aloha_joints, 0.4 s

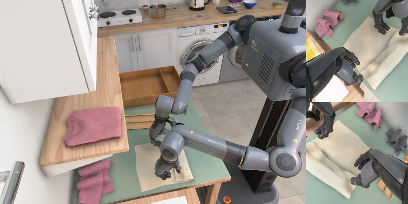R joints 53 15 -62 76 45 -84 61, 552 55 883, -45 -3 -89, 89 6 -46, 36, tips 17 21 123, 26 73 125, 6 73 125, -13 40 67. L joints 30 40 -33 91 52 -87 21, 553 229 885, -51 4 -86, -83 23 50, 34, tips 17 -22 124, 26 -72 125, 6 -72 124, -13 -41 67. Torso joints 735. Base. Camera 681 720 1699, -9 -76 -64, -99 16 -5
[0.522, 0.703, -0.576, 1.584, 0.905, -1.515, 0.375, 0.35, 0.017, -0.022, 0.124, 0.026, -0.072, 0.125, 0.006, -0.072, 0.124, -0.013, -0.041, 0.067, 0.927, 0.259, -1.085, 1.333, 0.781, -1.464, 1.067, 0.37, 0.017, 0.021, 0.123, 0.026, 0.073, 0.125, 0.006, 0.073, 0.125, -0.013, 0.040, 0.067, 0.735, 0.000, 0.000, 0.000]

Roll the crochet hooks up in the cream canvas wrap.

[0.412, 0.804, -0.523, 1.777, 0.851, -1.445, 0.338, 0.49, 0.017, -0.015, 0.123, 0.026, -0.078, 0.125, 0.006, -0.078, 0.125, -0.013, -0.041, 0.067, 0.873, 0.305, -1.138, 1.528, 0.582, -1.464, 1.233, 0.50, 0.016, 0.015, 0.124, 0.027, 0.078, 0.125, 0.006, 0.079, 0.125, -0.013, 0.040, 0.067, 0.735, 0.000, 0.000, 0.000]
